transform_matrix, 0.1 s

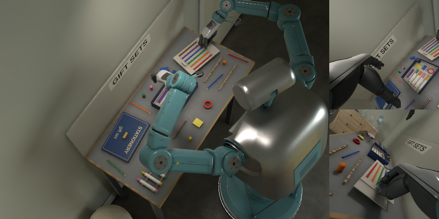R 604 -198 49, 2 21 -98, 11 97 21, 2, tips 15 37 124, 24 54 126, 6 55 125. L 471 188 326, 0 0 -100, -100 0 0, 96, tips 15 12 123, 21 -106 124, 4 -106 125. Base. Camera -111 673 1799, 33 -25 -91, -72 -69 -7
right matrix: -0.994 0.111 0.024 0.604 0.113 0.971 0.212 -0.198 0.000 0.213 -0.977 0.049; gripper: 0.002; thumb: 0.015 0.037 0.124; index: 0.024 0.054 0.126; middle: 0.006 0.055 0.125
left matrix: 0.000 -1.000 0.001 0.471 -1.000 0.000 0.000 0.188 0.000 -0.001 -1.000 0.326; gripper: 0.096; thumb: 0.015 0.012 0.123; index: 0.021 -0.106 0.124; middle: 0.004 -0.106 0.125
base: 0.000 0.000 0.000

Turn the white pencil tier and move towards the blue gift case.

right matrix: -0.997 -0.081 -0.012 0.612 -0.081 0.973 0.214 -0.190 -0.006 0.214 -0.977 0.044; gripper: 0.000; thumb: 0.018 0.061 0.114; index: 0.021 0.042 0.121; middle: 0.005 0.044 0.119
left matrix: 0.000 -1.000 0.000 0.471 -1.000 0.000 0.000 0.188 0.000 0.000 -1.000 0.325
